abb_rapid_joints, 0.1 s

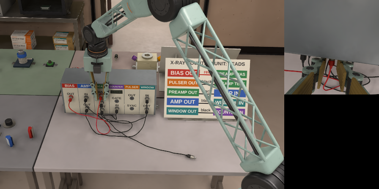R joints 44 40 87 -2 50 46, 651 -606 138, 1 -5 -100, -100 -2 -1, 27. Torso joints 33. Camera 426 695 1087, 2 -81 -58, -100 -3 2
MoveAbsJ [43.6,40.2,87.5,-2.4,50.0,46.4], vmax, fine, tool0;
g_MoveTo 27.4;
Set_torso [32.5];

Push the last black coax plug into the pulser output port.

MoveAbsJ [43.6,39.1,88.1,-2.6,50.7,46.6], vmax, fine, tool0;
g_MoveTo 27.5;
